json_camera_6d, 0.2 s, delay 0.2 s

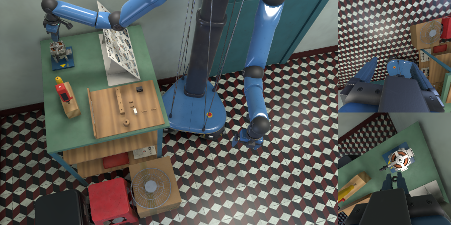R -615 -408 1461, -24 43 87, 5 -89 46, 17. L 361 155 1287, -4 46 89, -99 -15 3, 94. Base. Camera 1356, 4 -46 -89
{"right": {"position": [-0.615, -0.408, 1.461], "rotation": [-0.970, -0.156, -0.188, 0.055, -0.888, 0.457], "gripper": 0.017}, "left": {"position": [0.361, 0.155, 1.287], "rotation": [-0.148, 0.876, -0.459, -0.988, -0.150, 0.032], "gripper": 0.094}, "base": [0.000, 0.000, 0.000]}

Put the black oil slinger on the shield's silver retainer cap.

{"right": {"position": [-0.656, -0.429, 1.479], "rotation": [-0.969, -0.159, -0.187, 0.057, -0.887, 0.459], "gripper": 0.011}, "left": {"position": [0.362, 0.155, 1.287], "rotation": [-0.148, 0.876, -0.459, -0.988, -0.150, 0.032], "gripper": 0.094}, "base": [0.000, 0.000, 0.000]}
